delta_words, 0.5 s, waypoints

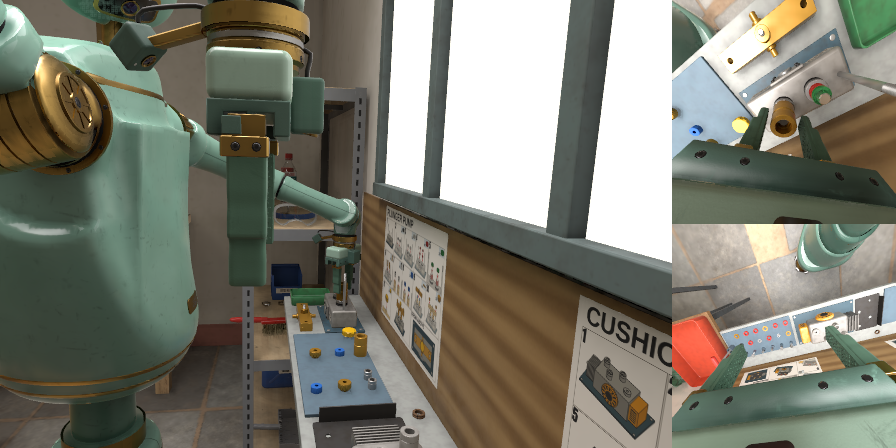R -55 65 309, 0 100 0, -10 0 99, 110. L 31 379 1231, 0 100 0, 59 0 81, 43. Base. Camera 480, 0 16 99, 100 -3 0

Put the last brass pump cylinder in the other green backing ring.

R right 0 L left 11 up 66 near 26 B500500500
